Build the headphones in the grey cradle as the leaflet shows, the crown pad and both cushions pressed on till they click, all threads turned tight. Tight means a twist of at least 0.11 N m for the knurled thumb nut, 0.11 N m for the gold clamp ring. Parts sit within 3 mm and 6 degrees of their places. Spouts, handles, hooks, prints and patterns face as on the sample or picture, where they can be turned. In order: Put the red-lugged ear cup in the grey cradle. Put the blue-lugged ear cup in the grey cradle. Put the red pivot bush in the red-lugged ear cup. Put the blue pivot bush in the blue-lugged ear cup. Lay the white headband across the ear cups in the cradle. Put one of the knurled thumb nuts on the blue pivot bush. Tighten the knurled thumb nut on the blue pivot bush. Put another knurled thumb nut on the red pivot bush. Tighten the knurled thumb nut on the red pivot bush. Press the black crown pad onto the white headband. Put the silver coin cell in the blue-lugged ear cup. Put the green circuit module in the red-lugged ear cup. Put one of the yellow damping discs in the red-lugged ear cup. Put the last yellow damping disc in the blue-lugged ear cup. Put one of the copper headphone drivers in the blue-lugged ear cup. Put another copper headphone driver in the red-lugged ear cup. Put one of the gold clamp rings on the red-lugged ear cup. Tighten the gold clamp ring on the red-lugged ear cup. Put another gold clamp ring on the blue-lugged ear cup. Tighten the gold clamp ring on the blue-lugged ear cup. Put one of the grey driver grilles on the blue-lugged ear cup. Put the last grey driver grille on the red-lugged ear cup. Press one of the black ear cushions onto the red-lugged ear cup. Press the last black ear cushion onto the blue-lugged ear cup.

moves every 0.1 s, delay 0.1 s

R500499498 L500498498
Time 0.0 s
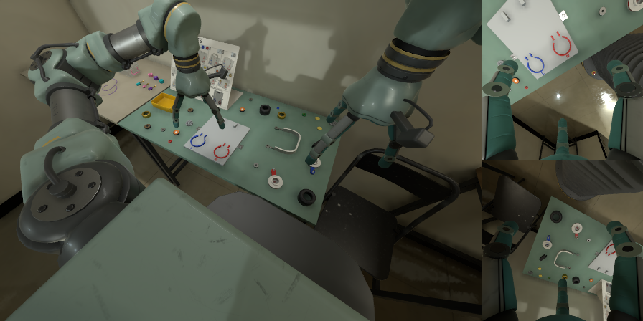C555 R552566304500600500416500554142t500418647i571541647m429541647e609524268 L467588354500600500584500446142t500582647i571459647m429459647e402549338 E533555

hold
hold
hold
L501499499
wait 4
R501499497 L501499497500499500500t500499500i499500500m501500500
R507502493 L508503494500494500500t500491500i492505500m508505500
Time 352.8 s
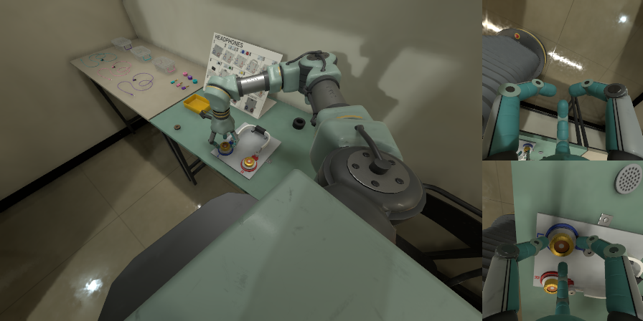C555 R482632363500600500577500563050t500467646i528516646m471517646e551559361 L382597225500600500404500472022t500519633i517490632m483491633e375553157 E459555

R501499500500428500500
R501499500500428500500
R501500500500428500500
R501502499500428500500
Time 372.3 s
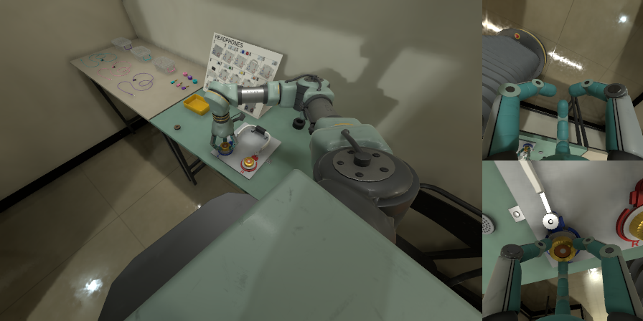C555 R482637364500600500505500400037t500473646i523513646m478514646e552573359 L382597226500600500404500472022t500519633i517490632m483491633e375553157 E459555

Rt500510496i487496495m510490495
Rt500504499i495498499m504496499
Rt500499500i501500500m499500500
Rt500498500i502501500m498501500
R501499499t500497500i502501500m497501500
Rt500496500i502502500m497501500
Rt500497500i502501500
R501498499i502501500m497501500
R501491499t500499500i502501500
R501482499m498501500
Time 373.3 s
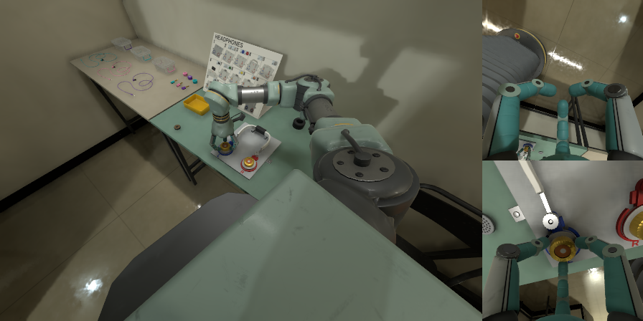C555 R482637363500600500505500400047t500468646i527515646m474516646e552573358 L382597226500600500404500472022t500519633i517490632m483491633e375553157 E459555

R501469500t500499500m498501500
R501461500
R501463500i500501500m499500500
R500470499
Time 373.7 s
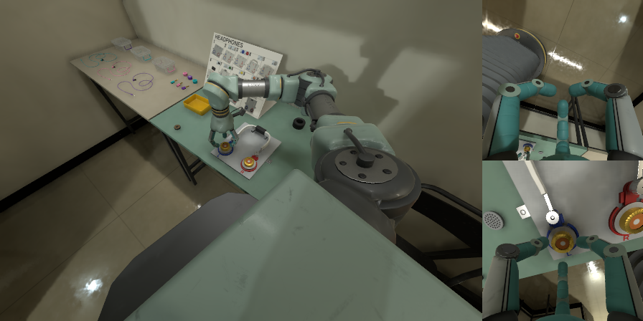C555 R482628363500600500505500400050t500467646i529516646m471517646e552569359 L382597225500600500404500472022t500519633i517490632m483491633e375553157 E459555

R501482499
hold
hold
hold
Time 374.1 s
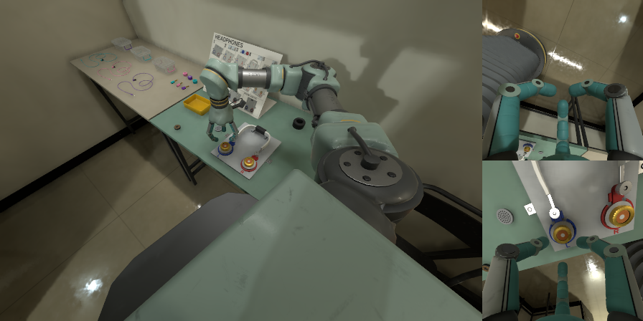C555 R482621363500600500505500400051t500467646i529517646m471517646e552565360 L382597226500600500404500472022t500519633i517490632m483491633e375553157 E459555

Ri501500500
Rt500493502i507503502m494503502
Rt500478504i520511504m480511504
Rt500463503i533519502m467519502
Rt500459498i535520498m465521498
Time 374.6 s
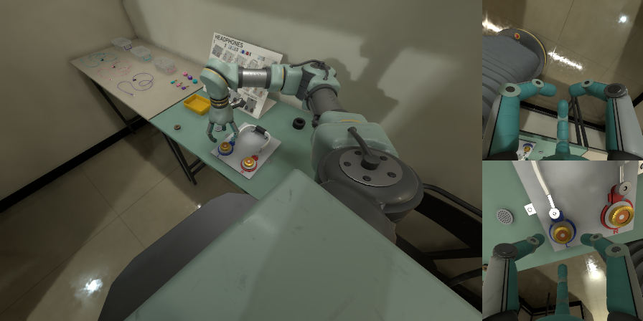C555 R482621363500600500505500400077t500453650i540523650m460523650e552565360 L382597225500600500404500472022t500519633i517490632m483491633e375553157 E459555

Rt500472496i525515496m475515496
Rt500485497
hold
hold
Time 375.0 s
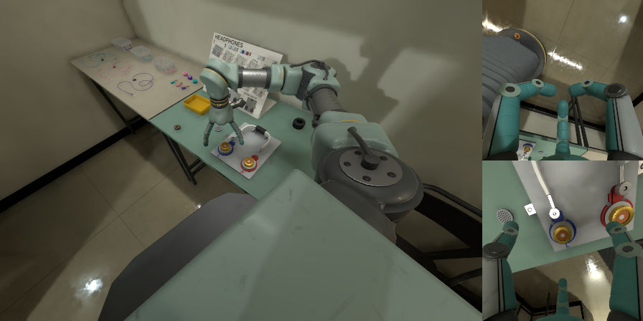C555 R482621363500600500505500400142t500418647i570541647m430541647e552565360 L382597225500600500404500472022t500519633i517490632m483491633e375553157 E459555

R498500508501496500500t500507500i497498500m503498500
R494502518501491500500t500513500i490494500m510494500
R489504535501486500500i490494500
R485506548500483500500t500509499i491495499m509495499
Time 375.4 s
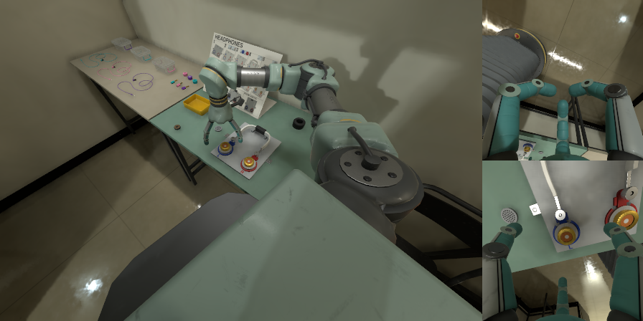C555 R481621367500600500511500401132t500426647i564537647m436537647e551564360 L382597226500600500404500472022t500519633i517490632m483491633e375553157 E459555

R482507558500482500500t500506499i491495499m509495499
R481507561500481501500t500506500i490494500m509494500
R483506554501481501500t500506500i489494500m510494500
R487505543501483500500t500506500i489494500m511494500
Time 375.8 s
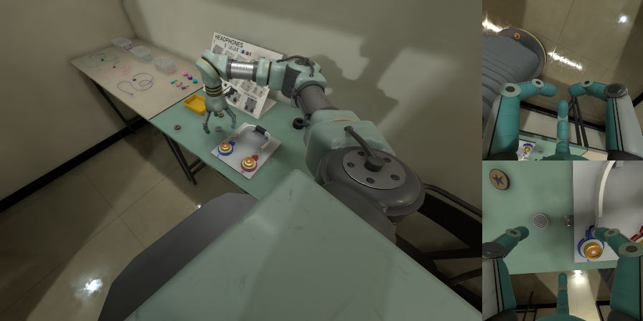C555 R474624386500600499532499405109t500435647i553531646m447531647e542563361 L382597225500600500404500472022t500519633i517490632m483491633e375553157 E459555

R492503529501486500500t500507500i489494500m510494500
R495501519501491500500t500508500i489494499m510494500
Rt500509500i490494495m510494496
Rt500509500i490494491m510494492
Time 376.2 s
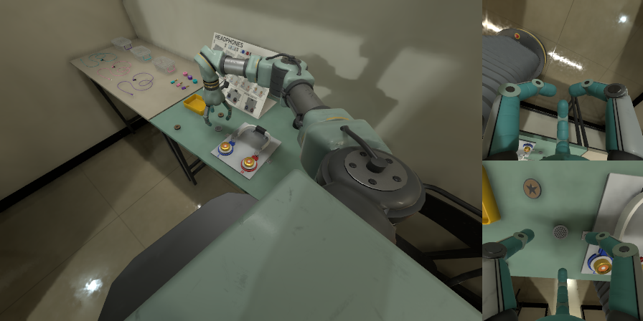C555 R471626397500600500546500411084t500444647i540523646m459524647e533562361 L383597225500600500404500472022t500519633i517490632m483491633e375553157 E459555

R501499500t500509500i489493488m511494488
Rt500510497i496497494m507496492
Rt500512492i496498494m504498494
Rt500512489i498499497m503498496
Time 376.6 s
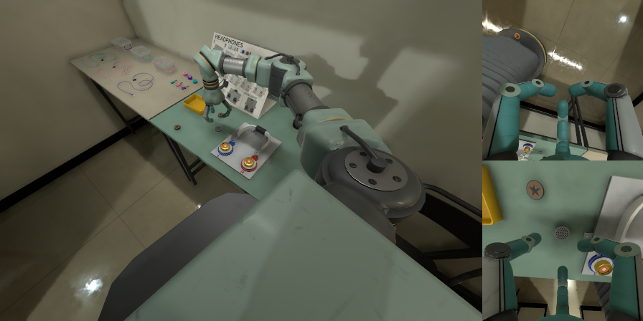C555 R471626397500600500546500411058t500456645i529517635m471517635e532562361 L383597225500600500404500472022t500519633i517490632m483491633e375553157 E459555

Rt500511491i499500499m500500499
Rt500506499i496497498m505497497
Rt500497503i499500500m501500500
Rt500499499
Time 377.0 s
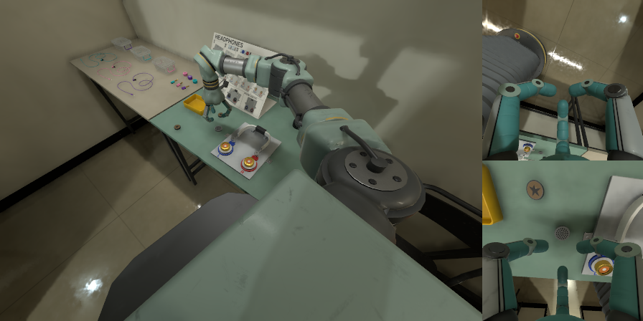C555 R471626397500600500546500411046t500468637i526515632m474515632e532562361 L383597225500600500404500472022t500519633i517490632m483491633e375553157 E459555

Rt500502496i499500500m501500500
R501500500500499500500t500501496i501500500m499500500
R501507500500498500500t500502498i501500500m499500500
R500517500500496500500t500501498
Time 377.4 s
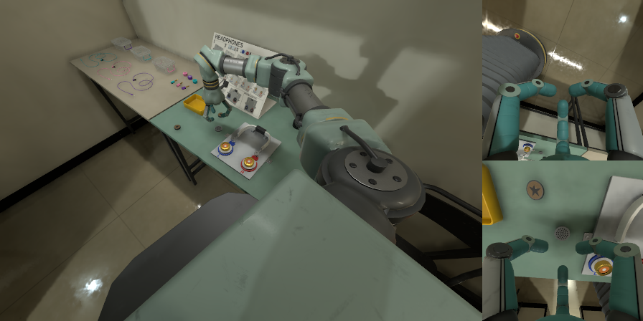C555 R471626397500600500547500412046t500467634i526515632m474515632e532562361 L383597225500600500404500472022t500519633i517490632m483491633e375553157 E459555

R500529499500494500500
R500538499500493500500
R500541499500494500500
R501538500500496500500
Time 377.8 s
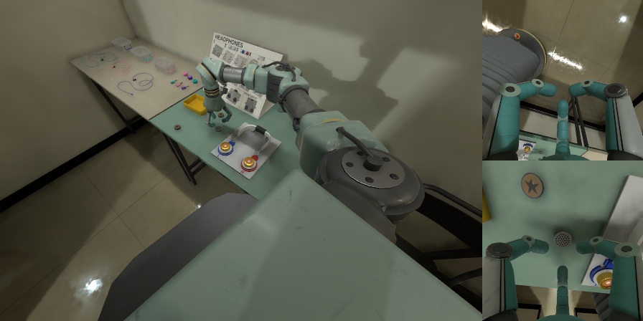C555 R471636397500600500552500415046t500469633i527515633m474515632e531566361 L383597225500600500404500472022t500519633i517490632m483491633e375553157 E459555

R501530500
R501521499
R501512499
hold
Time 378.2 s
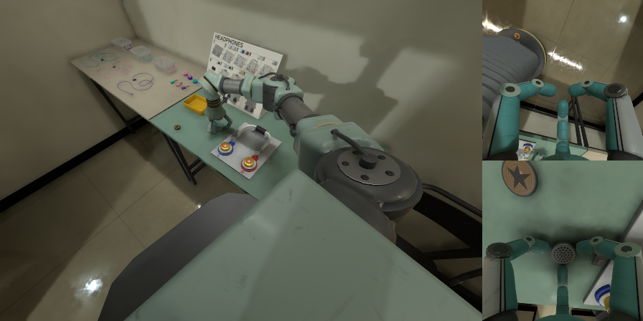C555 R471647397500600500555500416046t500469633i527515633m474515632e528573359 L383597225500600500404500472022t500519633i517490632m483491633e375553157 E459555

hold
hold
hold
Rt500504500i496498500m504498500
R501501499
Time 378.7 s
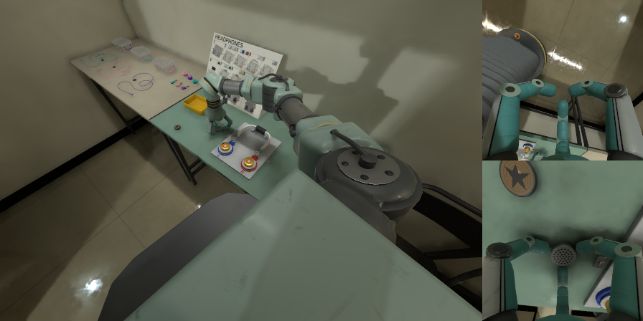C555 R470647398500600500555500416046t500469632i526515632m474515632e528573359 L382597225500600500404500472022t500519633i517490632m483491633e375553157 E459555

Rt500503500
R502501499t500505500i496498500m504498500
R502501499i496498501m503498501
R502502499m503498501
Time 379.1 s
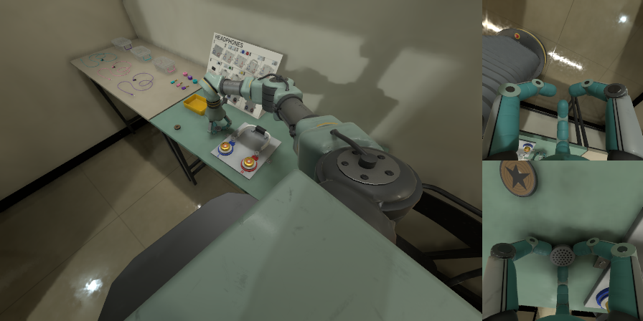C555 R470647398500600500555500416036t500474632i522513632m478513632e528573359 L383597225500600500404500472022t500519633i517490632m483491633e375553157 E459555

Rt500500499i498499499m502499499
R502502499t500502498i495497497m505497497
Rt500504497i492495495m508496495
Ri493496496m507496496
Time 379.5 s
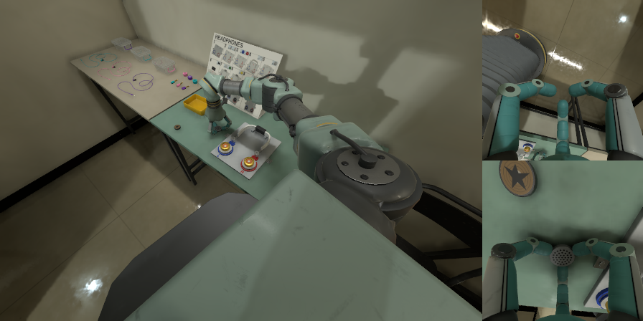C555 R470647398500600500555500416034t500474632i521512632m479512631e528573359 L382597226500600500404500472022t500519633i517490632m483491633e375553157 E459555

hold
Rm506496497
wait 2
R502495499
R502490499
R502478499
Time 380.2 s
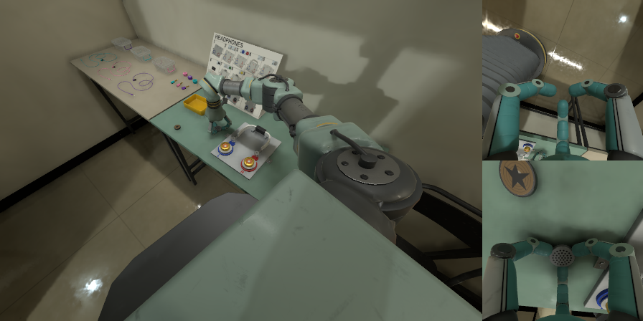C555 R470647397500600500555500416033t500475631i521512631m479512631e528573359 L383597225500600500404500472022t500519633i517490632m483491633e375553157 E459555

R502465498
R503452495500502501500
R505445487499504501500
R512451470499506500500
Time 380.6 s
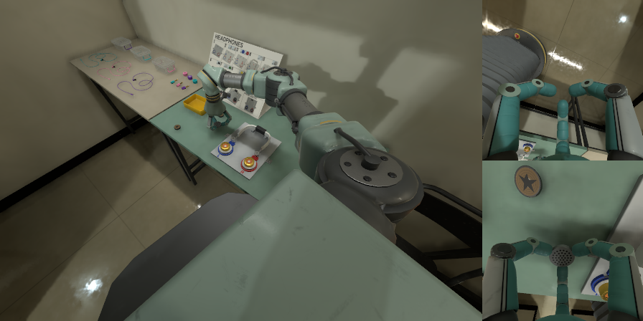C555 R471638397500600500554500416033t500475631i521512631m479512631e531568360 L383597225500600500404500472022t500519633i517490632m483491633e375553157 E459555

R517464452499507500500
R523484438500508500500
R524498434500509500500
R522505440499509500500
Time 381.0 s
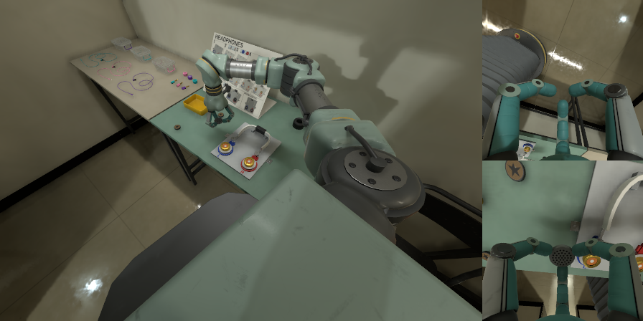C555 R475624384500600500548501412033t500475631i521512631m479512631e543562361 L383597225500600500404500472022t500519633i517490632m483491633e375553157 E459555

R518507452499508500500
R512505467499506500500
R508503478499504500500
R504501487
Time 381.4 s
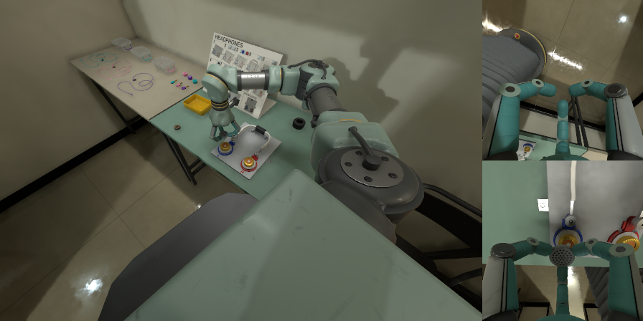C555 R482627367500600501539501408033t500475631i521512631m479512631e552564360 L382597226500600500404500472022t500519633i517490632m483491633e375553157 E459555

R503500494
hold
hold
hold
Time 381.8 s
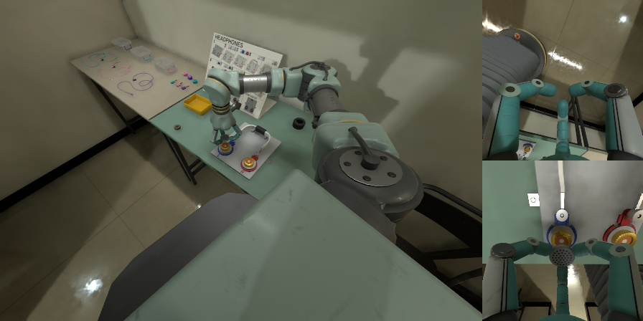C555 R483627363500600500537500407033t500475631i521512631m479512631e553565360 L382597226500600500404500472022t500519633i517490632m483491633e375553157 E459555

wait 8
R500499500
Ri495496497
hold
hold
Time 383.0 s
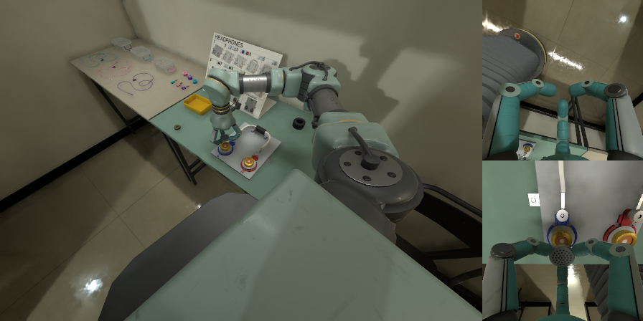C555 R482627364500600500537500407033t500475631i521512631m479512631e553565360 L382597225500600500404500472022t500519633i517490632m483491633e375553157 E459555

R500509499
R499519499501500500500
R499525499
R500524499
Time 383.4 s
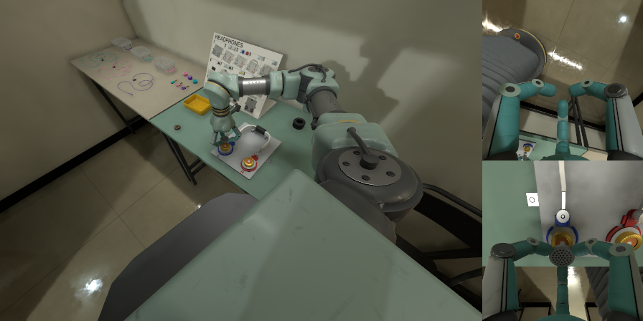C555 R482631364500600500537500407033t500475631i521512631m479512631e553566360 L382597226500600500404500472022t500519633i517490632m483491633e375553157 E459555

R500517499
R501511499
R500506500
R501505500
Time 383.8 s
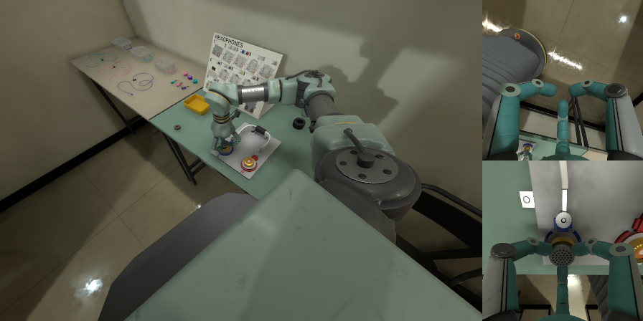C555 R482637363500600500537500407033t500475631i521512631m479512631e552570359 L382597225500600500404500472022t500519633i517490632m483491633e375553157 E459555

hold
hold
hold
R501499500
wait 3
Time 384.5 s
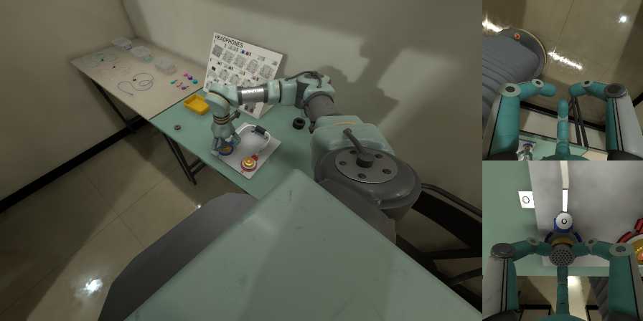C555 R482638364500600500537501407033t500474631i521512631m479512631e552571359 L382597226500600500404500472022t500519633i517490632m483491633e375553157 E459555

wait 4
Rt500503499i496498499m504498499
Rt500501500i499499500m501499500
Rt500499500i501500500m499500500
Rt500498500i502501500m498501500
Rt500497500i503502500m497502500
hold
Rt500498500
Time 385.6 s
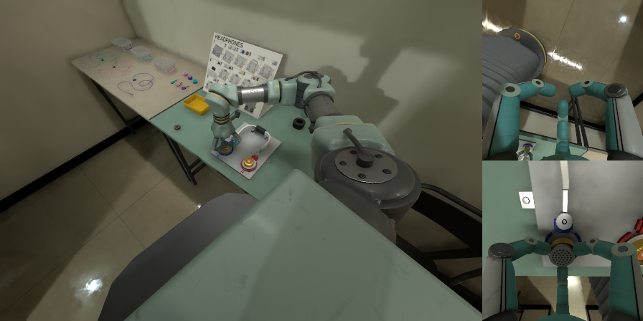C555 R482638364500600500537500407038t500472632i523513631m477513631e552571359 L382597226500600500404500472022t500519633i517490632m483491633e375553157 E459555

Rm498501500
Ri501501500m498501500
Ri502501501m498501501
Rt500499501
Ri501501501
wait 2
R501490499
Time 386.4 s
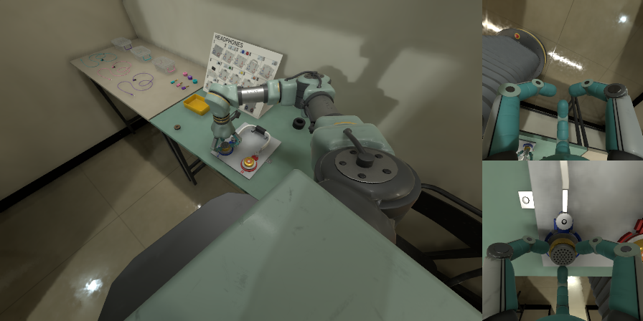C555 R482638364500600500537500407044t500469633i526515632m474515632e552571359 L382597225500600500404500472022t500519633i517490632m483491633e375553157 E459555

R501479499500501500500
R504462499500504500500
R510452499500507500500
R528454499500511500500
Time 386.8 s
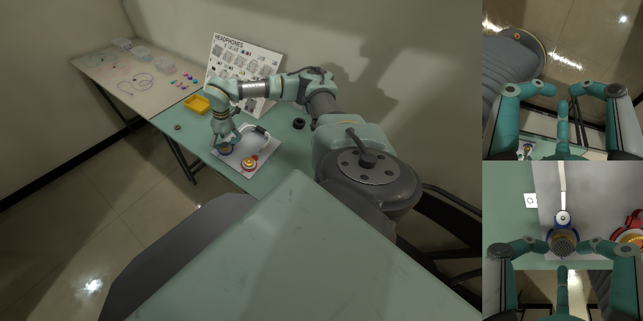C555 R482630364500600500535501406044t500469633i526515632m474515632e553568359 L382597225500600500404500472022t500519633i517490632m483491633e375553157 E459555

R548464499500515500500
R566481500500519500500
R575492500499521500500
R579500499499523499500
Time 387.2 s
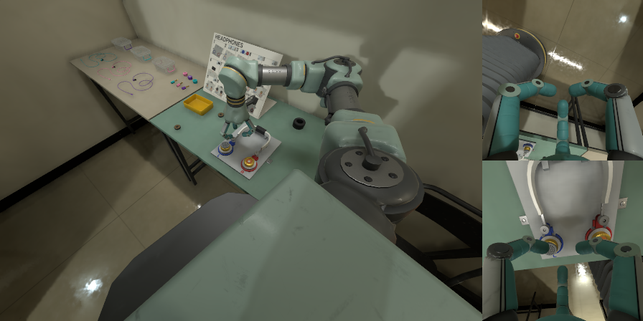C555 R498619364500600501518501402044t500469633i526515632m474515632e566561357 L383597225500600500404500472022t500519633i517490632m483491633e375553157 E459555

R580502499500524500500
R580503499500526500500
R580503500500527500500
R579502499500528499500
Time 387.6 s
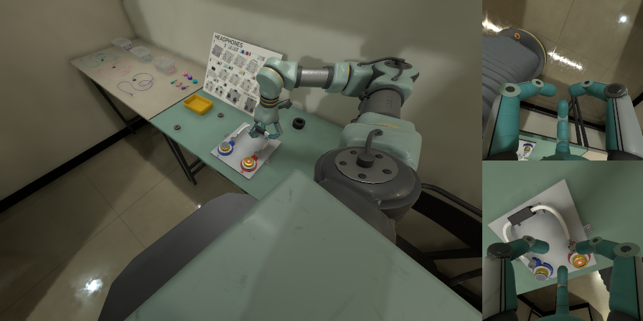C555 R525620364499600500489500401044t500469633i526515632m474515632e590557346 L382597226500600500404500472022t500519633i517490632m483491633e375553157 E459555

R579502499500528499500
R579502499500529500500
R580502499500529500500e538477450
R580502499500530500500
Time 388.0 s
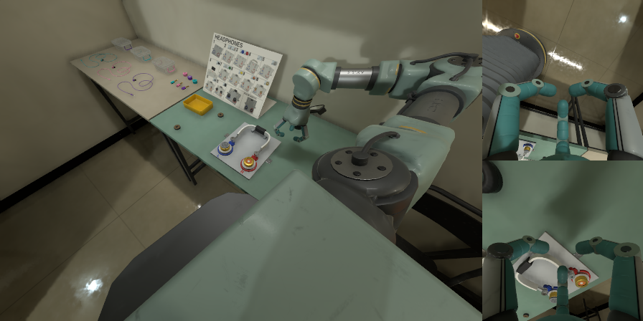C555 R552622364500600500457500410044t500469633i526515632m474515632e608548329 L382597226500600500404500472022t500519633i517490632m483491633e375553157 E459555

R579502499500530500500
R579502499500530500500
R579502499500530500500
R579502499500530500500e515494465
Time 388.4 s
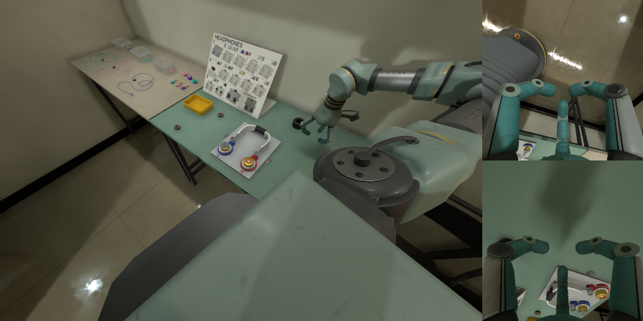C555 R579623364500600500428500431044t500469633i526515632m474515632e618541313 L382597226500600500404500472022t500519633i517490632m483491633e374553158 E459555

R579502499500529499500e512497470
R579503499500528499500e509501477
R580503499500527499500e507503481
R580502499500526500500
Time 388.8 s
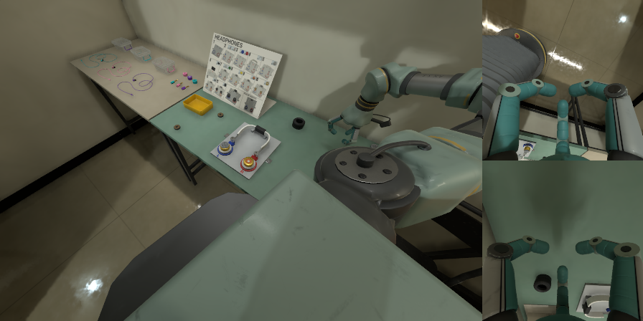C555 R606624364500600500409500459044t500469633i526515632m474515632e623539302 L382597226500600500404500472022t500519633i517490632m483491633e374553158 E459555

R579502499500526500500
R577502499500524499500
R574502499501523499500
R563501499501520499500
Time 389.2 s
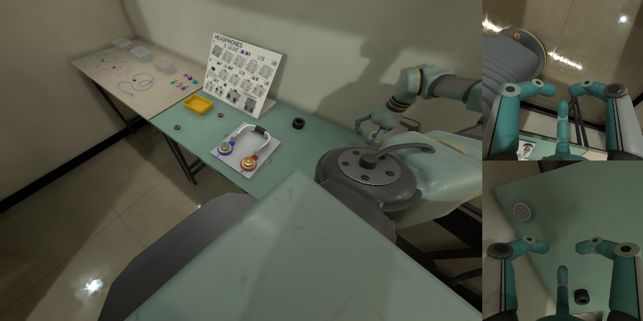C555 R632625364499600500401499488044t500469633i526515632m474515632e624541299 L382597226500600500404500472022t500519633i517490632m483491633e374553158 E459555

R551500499501518499500
R535499499500514499500
R523499499500511499500
R512498499
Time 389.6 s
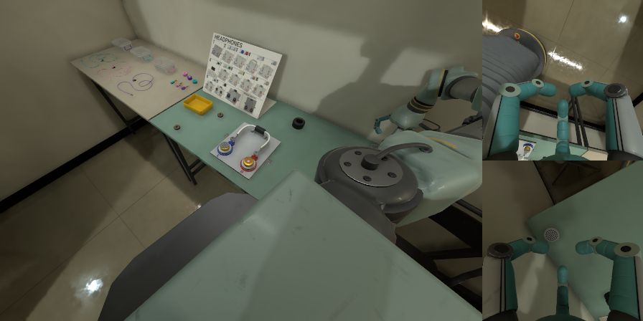C555 R649626364500600500400500509044t500469633i526515632m474515632e622544303 L382597226500600500404500472022t500519633i517490632m483491633e374553158 E459555

hold
hold
hold
hold
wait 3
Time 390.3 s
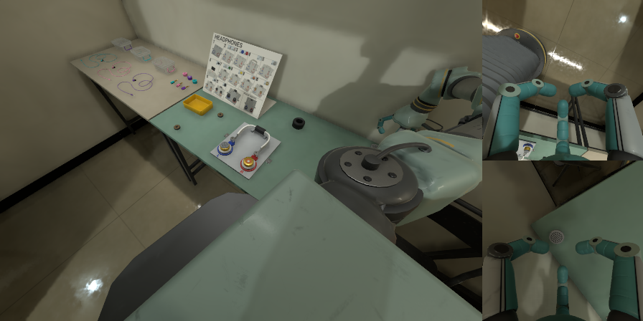C555 R651626364500600500401500512044t500469633i526515632m474515632e622545304 L382597226500600500404500472022t500519633i517490632m483491633e374553158 E459555

hold
R499499498
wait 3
R502506501t500499500i502501500m498501500
R503515503
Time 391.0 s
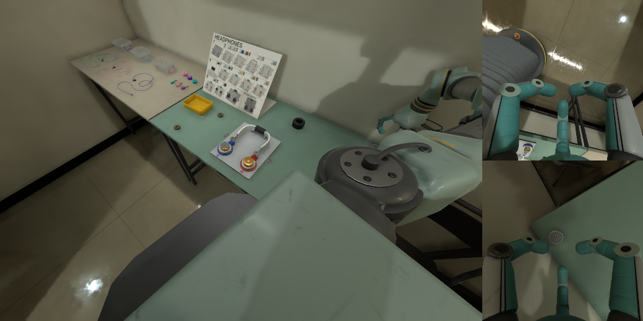C555 R651626364500600500401500512045t500469633i526515632m474515632e622545304 L382597226500600500404500472022t500519633i517490632m483491633e374553158 E459555

R504528506501500500500e496522512
R505537508502500499500
R505541507
R504538505
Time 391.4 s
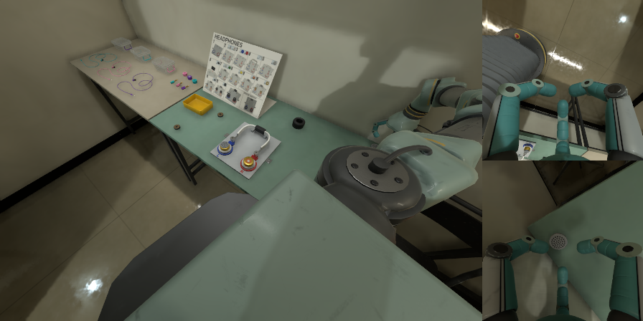C555 R652636367501600501401500513048t500468633i528516632m472516632e621550307 L382597226500600500404500472022t500519633i517490632m483491633e374553158 E459555

R502529502
R501521501
R501511499
hold
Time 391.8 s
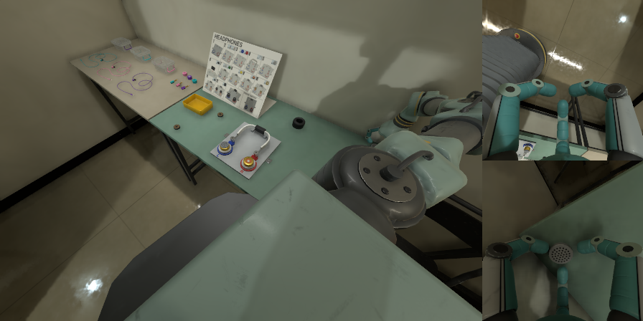C555 R653646368501600502401501512048t500468633i528516632m472516632e618558312 L382596226500600500404500472022t500519633i517490632m483491633e374553158 E459555

hold
Ri500500501
hold
Rt500503500i497498501m504498500
Rt500504500i496497501
R500500499
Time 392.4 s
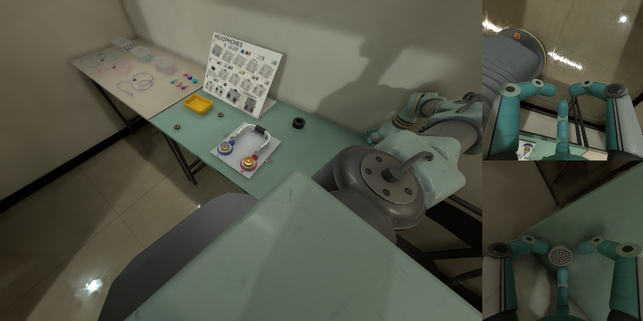C555 R653647368501600501401501512045t500470633i526515632m474515632e618559313 L382597226500600500404500472022t500519633i517490632m483491633e374553158 E459555

Rt500504500i496498501m504498501
Rt500506500i496498501m504498501
Rm504498500
Rt500499500i496498501m499500500
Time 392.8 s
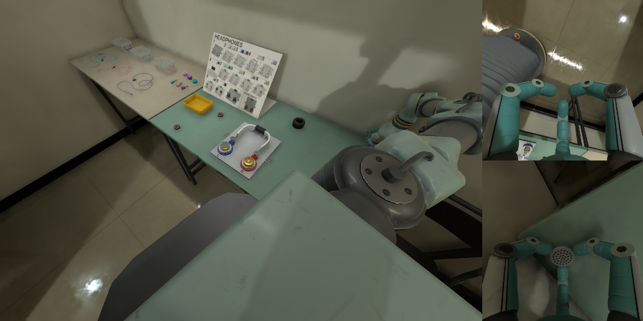C555 R653647368501600502401501512035t500475633i522513632m477513633e618559313 L382597226500600500404500472022t500519633i517490632m483491633e374553158 E459555

R501501499t500500499i498499499m503498499
Rt500503497i495497497m506496496
Rt500506497i493496496m509495495
hold
hold
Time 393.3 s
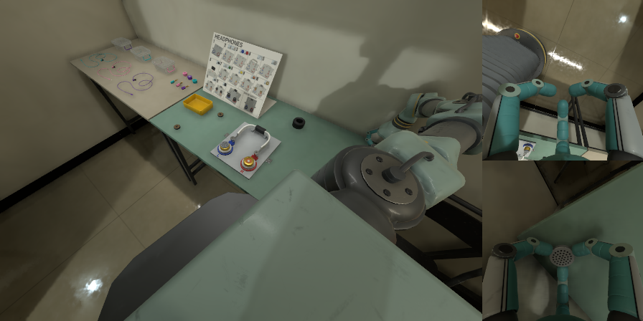C555 R653647368501600502401501512033t500475632i521512631m478513632e618559313 L382597226500600500404500472022t500519633i517490632m483491633e374553158 E459555

R500500499
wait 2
R500495499
R499490499501500500500
R498480497
R496469495
R493455493499496500500
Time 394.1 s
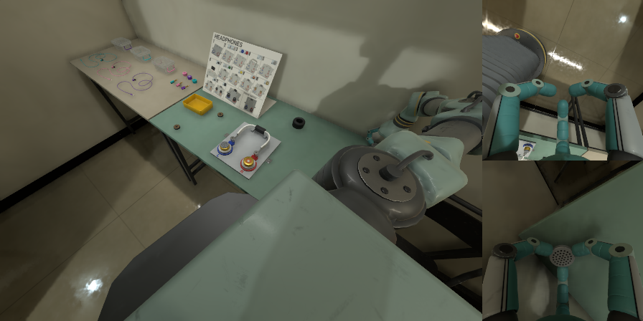C555 R653645368501600502401501512033t500475632i521512631m478513631e619557311 L382596226500600500404500472022t500519633i517490632m483491633e374553158 E459555

R488447491498492501500
R477446490498487501500e508463475
R464451489499483501500e508465471
R448464488500481501500e508472470
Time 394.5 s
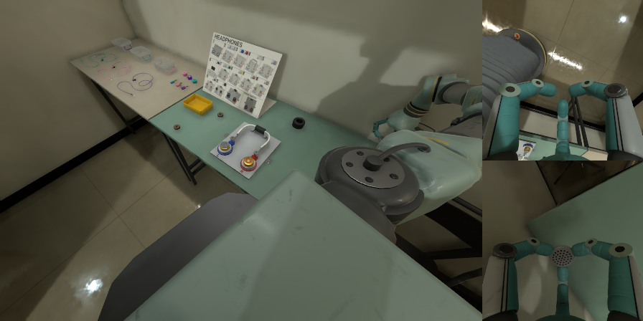C555 R649629365501600501400501505033t500475632i521512631m478513631e622545305 L382596226500600500404500472022t500519633i517490632m483491633e374553158 E459555

R436478488500479501500
R428491488500478501500
R425499488500476500500
R424503488500475500500e499493499
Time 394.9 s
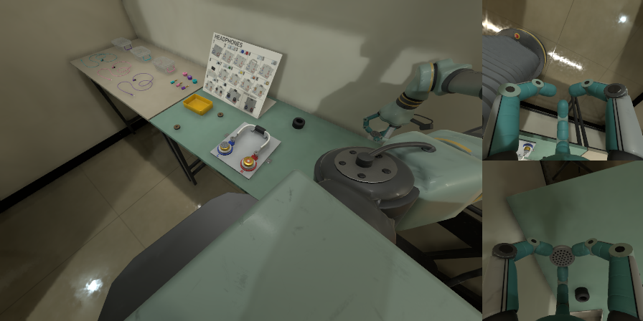C555 R630620362501600501402501481033t500475632i521512631m478513631e624537296 L382597226500600500404500472022t500519633i517490632m483491633e374553158 E459555

R423504489500474501500e498498505
R424503489500473501500e497501511
R424503489499473501500e495503518
R425503488499472500500i494496497m507495497e492504526
